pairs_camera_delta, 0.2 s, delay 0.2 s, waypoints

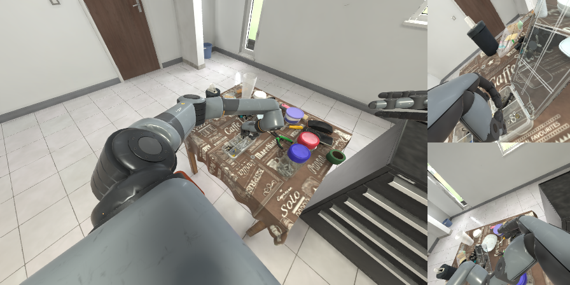R 389 -93 331, -60 -21 77, 79 -25 55, 96, tips 17 -13 122, 29 106 124, 6 107 125, -18 107 121. L 191 -34 797, 0 63 78, 69 56 -46, 0, tips 17 -33 108, 25 -54 109, 6 -45 65, -13 -42 58. Camera 1397, 0 -63 -78

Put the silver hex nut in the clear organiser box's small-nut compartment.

R: position x=+0 y=+0 z=-1 rotation rx=+0.0 ry=+0.0 rz=+0.0 | L: position x=+23 y=+17 z=+11 rotation rx=+0.0 ry=+0.2 rz=-0.1 grip=+1 thumb thumb_x=+1 thumb_y=-3 thumb_z=-2 index index_x=+0 index_y=+3 index_z=-2 middle middle_x=+0 middle_y=+1 middle_z=+1 ring ring_x=+0 ring_y=+1 ring_z=+1
